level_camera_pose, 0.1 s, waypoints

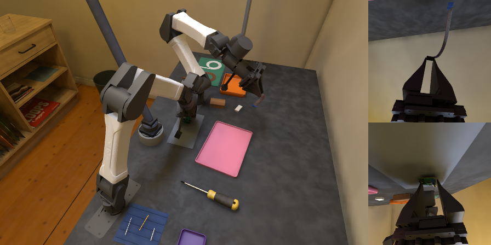R 14 689 717, 8 80 60, -99 0 12, 33. L 294 541 703, 79 48 -38, 54 -24 81, 16. Camera 705, 0 71 71, 100 0 0
R503672429508580560401500512033 L574635426579548462554476581016

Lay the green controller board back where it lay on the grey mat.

R504672430508580560401500512023 L574635426579547462553476581012
